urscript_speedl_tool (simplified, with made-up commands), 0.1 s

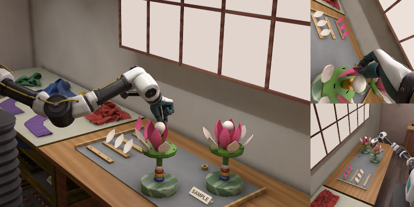R 35 646 1611, 23 97 3, 29 -10 95, 0, tips 15 41 125, 23 55 126, 6 55 126, -10 41 61, -22 40 55. Base. Camera 915, 0 33 94, 100 -1 0

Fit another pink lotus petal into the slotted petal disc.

speedl(in_tool([0.001, 0.000, -0.024, 0.00, 0.00, 0.00]), a=5)
rq_move(247)
set_thumb([0.000, -0.024, 0.001])
set_index([0.000, 0.030, 0.001])
set_middle([0.000, 0.030, 0.001])
set_ring([0.000, 0.000, 0.000])
set_little([0.000, 0.000, 0.000])
set_base([0.000, 0.000, 0.00])
